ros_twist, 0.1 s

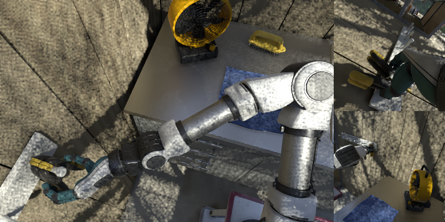R 831 -112 248, 99 0 -11, 0 100 -1, 63, tips 15 8 124, 21 86 126, 4 85 125, -12 84 121. Camera 528 -81 810, 17 -43 -89, -95 -31 -3

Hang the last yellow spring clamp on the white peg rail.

twist: {linear: {x: 0.000, y: 0.000, z: 0.000}, angular: {x: 0.00, y: 0.00, z: 0.00}}
gripper: {position: 0.075}
thumb: {thumb_x: 0.000, thumb_y: 0.016, thumb_z: 0.009}
index: {index_x: 0.000, index_y: -0.041, index_z: 0.001}
middle: {middle_x: 0.000, middle_y: -0.017, middle_z: 0.001}
ring: {ring_x: 0.000, ring_y: 0.000, ring_z: 0.000}
